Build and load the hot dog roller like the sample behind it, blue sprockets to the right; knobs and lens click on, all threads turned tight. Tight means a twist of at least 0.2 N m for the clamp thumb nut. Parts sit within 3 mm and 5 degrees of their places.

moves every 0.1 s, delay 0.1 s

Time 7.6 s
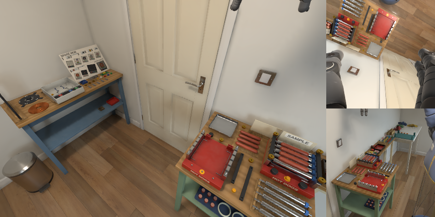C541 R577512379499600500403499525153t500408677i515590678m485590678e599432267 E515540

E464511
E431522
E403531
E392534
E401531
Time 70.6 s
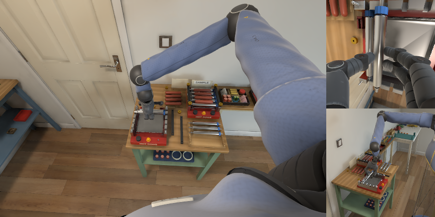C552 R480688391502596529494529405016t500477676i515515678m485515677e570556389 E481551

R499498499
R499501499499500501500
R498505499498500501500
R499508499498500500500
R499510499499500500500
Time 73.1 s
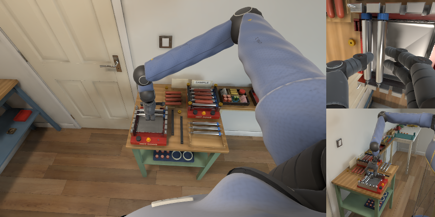C552 R484689390501596527494527404021t500474676i515518678m485518678e574558388 E481551

R544487485i500505500m500505500
R549494484
R549496485
R549499484499500499500e552498484
R548500484e550499480
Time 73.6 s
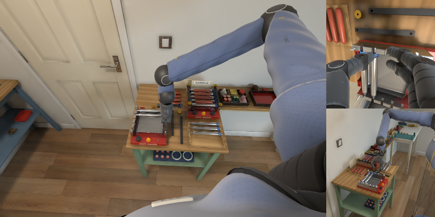C552 R508685383501596527494527404025t500476677i515523678m485523678e598554383 E481551

R548501485e554502477
R548503484e554504473
R548504484e555503471
R549506484e557506466
R548507485e556505463
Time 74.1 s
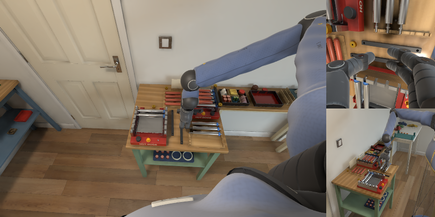C552 R531687376501596527494527404025t500476677i515523678m485523678e624555370 E481551

R549508484
R547510484
R545512485
R540513486
R533514489e538513457
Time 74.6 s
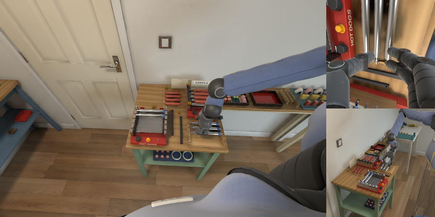C552 R556692368502596527494527404025t500476677i515523678m485523678e651558349 E481551

R522513492
R513512495
R504507498
hold
hold
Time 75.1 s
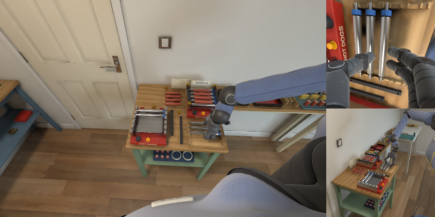C552 R567700365502596527494527404025t500476677i515523678m485523678e661562338 E481551

R500498498
hold
R500500498
R499506499
R499511499
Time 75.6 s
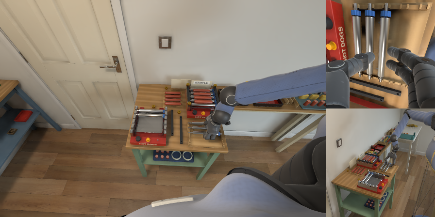C552 R567700365502596527494527404025t500476677i515523678m485523678e661562337 E481551

R499513499
R500512498
R500510498
R500508498
R499507498
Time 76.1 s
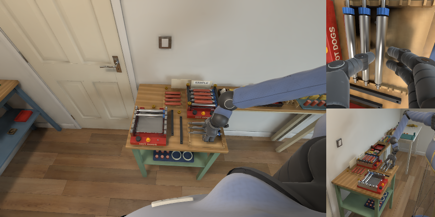C552 R568707365502596527494527404025t500476677i515523678m485523678e660565338 E481551

R499506498
hold
R499500499
hold
hold
Ri500496500m500496500
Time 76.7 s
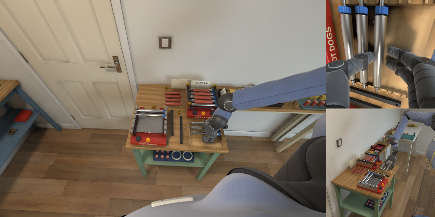C552 R568709365502596527494527404025t500475677i515523678m485523678e660566339 E481551

hold
Ri500496500
Ri500495500m500496500
Rm500496500
Ri500495500m500496500
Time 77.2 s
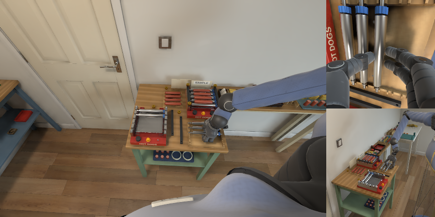C552 R568709365502596527494527404020t500476676i515518678m485518678e660566339 E481551

Ri500501500m500496500
Rt500506499i500496499m500497499
Rt500515495i500490496m500491496
Rt500523490i500483493m500485493
R499497499t500524490i500482493m500483493
R499488499t500524490i500482493
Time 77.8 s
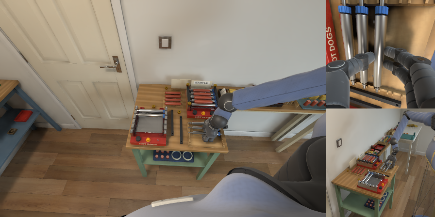C552 R568709365502596527494527404016t500477676i515516678m485515677e660566339 E481551

R496476499
R488466501i500482492e498488503
R478463503e488486516
R465465506
R456470508
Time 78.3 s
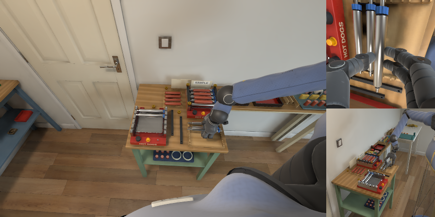C552 R564699366501596527494527404016t500478676i515516678m485516678e658562341 E481551

R451476509501500499500
R449480509e448493545
R449484508
R448487508
R447490508
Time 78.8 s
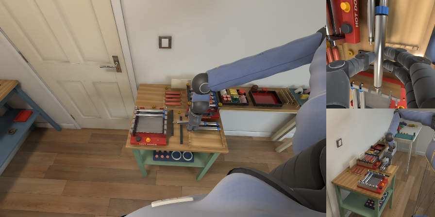C552 R539686371502596528494528404016t500478676i515516678m485516678e634558364 E481551

R447491509501500500500e443496530
R447493509e445496527
R447495509501500500500e446498523
R448498508e447500519
R447500508501500500500e443491520
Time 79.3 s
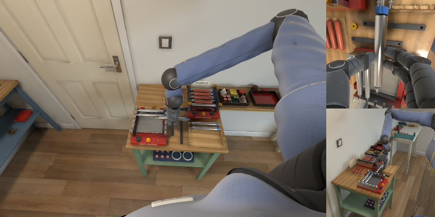C552 R511683376502596528494528404016t500478676i515516678m485516678e603556381 E481551

R447501508e440486517
R450504508501500500500e448496512
R459507507e462506507
R468509504e473511504
R480509502e484510502
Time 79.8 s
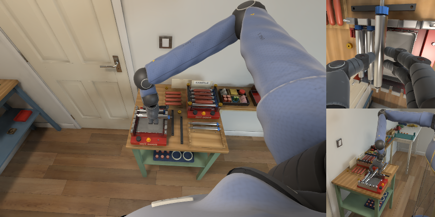C552 R488685381503596529494529405016t500478676i515516678m485516678e573553389 E481551

R489508501
R496505499
hold
hold
R499502498499500500500
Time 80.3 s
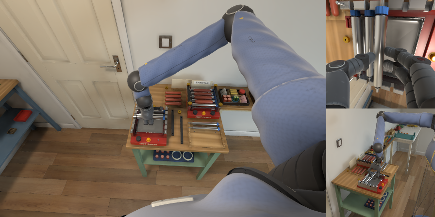C552 R480689382502596529494529405016t500478676i515516678m485516678e567556390 E481551

R498506498497500500500
R499510499
R500510499
R500510498
R499508498
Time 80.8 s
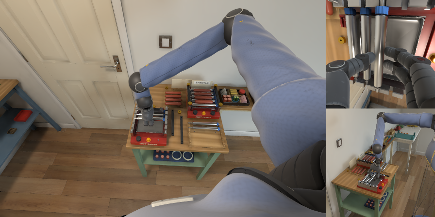C552 R480693382502596527494527404016t500478676i515516678m485516678e568559389 E481551

R499505498
hold
hold
Rt500517493i500486494m500487494
Rt500506498i500495498m500495498
Rt500499500i500501500m500501500
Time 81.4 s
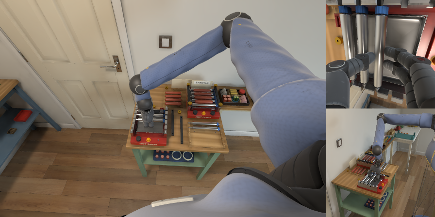C552 R480696382502596527494527404016t500477676i515516678m485516677e567562389 E481551

Rt500498500i500502500m500502500
Rt500498500i500503500m500503500
hold
R499498499i500501500
R501489499t500498500
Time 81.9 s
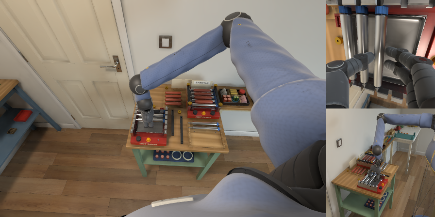C552 R480696382502596527494527404021t500475676i515519678m485519678e567562389 E481551

R505479499
R519475498t500501500i500504500m500503500e524481498
R534478495
R547484495
R553491494m500502500
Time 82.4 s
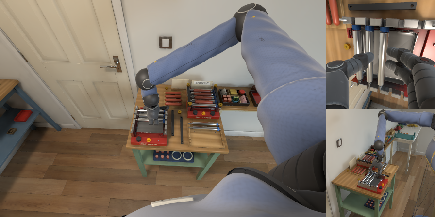C552 R488688382502596527494527404024t500475676i515521678m485521678e577555388 E481551

R555495494e560496484
R554498494e560497481
R554500494e562499477
R555503493e564502473
R554504493e564504469
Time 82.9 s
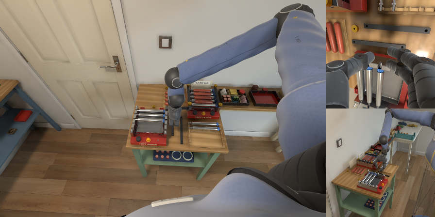C552 R519686378502596527494527404025t500476676i515523678m485523678e607553379 E481551

R555506494e564505464
R553507494e563506461
R554509494e562507456
R553510494e560506453
R551512494500500500500
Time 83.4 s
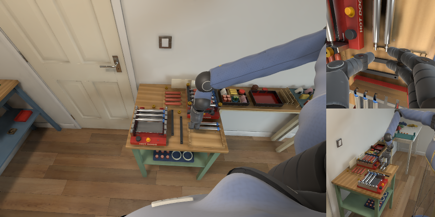C552 R548690376502596527494527404025t500476676i515523678m485523678e639555360 E481551

R544514494e549513452
R536516495e539515458
R523514497
R512511498
R504506499
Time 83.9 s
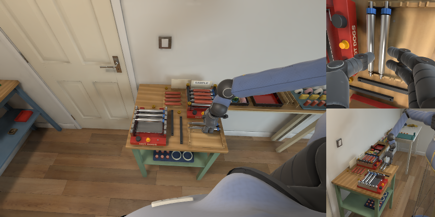C552 R567698374502596527494527404025t500476676i515523678m485523678e659560340 E481551

hold
hold
hold
hold
R499505499
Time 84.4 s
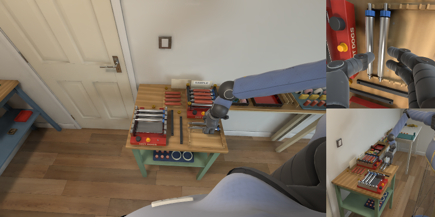C552 R568700374502596527494527404025t500476676i515523678m485523678e660561339 E481551

R499512499
R500514499
R500512499
R499510499
R499508499
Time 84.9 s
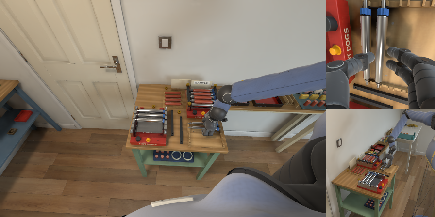C552 R568705374502596527494527404025t500476676i515523678m485523678e659563340 E481551

R499507499
R500506498
R500503498
hold
Rt500500501m500500501
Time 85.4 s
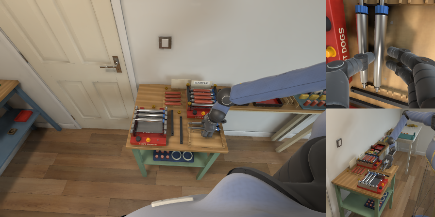C552 R568709374502596527494527404025t500475676i515522678m485523677e658565341 E481551

hold
Rt500499501i500497501m500497501
Rt500499500i500496500m500496500
Ri500495500m500495500
Ri500494500m500495500
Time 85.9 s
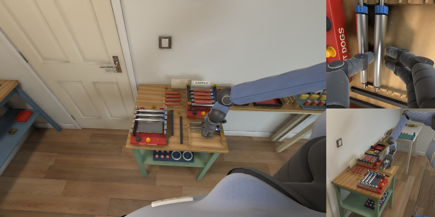C552 R568709374502596527494527404023t500475677i515521678m485520678e658565341 E481551

Ri500495500m500495500
Ri500495500m500495500
Rt500504499i500497499m500497499
R499500500t500513496i500491496m500491496
Rt500522492i500485493m500485493
Rt500524490i500483492m500483492
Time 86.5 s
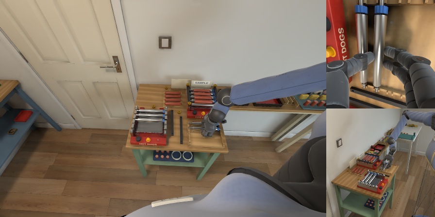C552 R568710374502596527494527404018t500476676i515516678m485516678e658565341 E481551

R499498499i500482492m500483492
R499490499
R498479499e505490496
R490468499m500483493
R480463498
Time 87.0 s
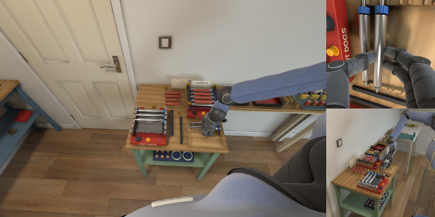C552 R568706374502596527494527404016t500477676i515515678m485515678e659563340 E481551

R467465498
R458468499
R451474499e460493541
R449479499501500499500e452492544
R448484498e447495543
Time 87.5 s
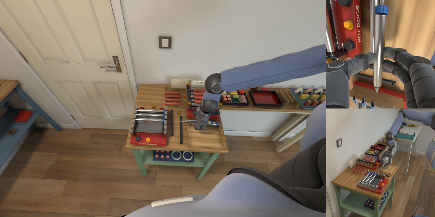C552 R550689374501596527493527404016t500477676i515515678m485515678e647559353 E481551

R447487497e445497540
R447489497e444498536
R446490498501500500500e442497533
R445493498e442499530
R446495498501500500500e441500525
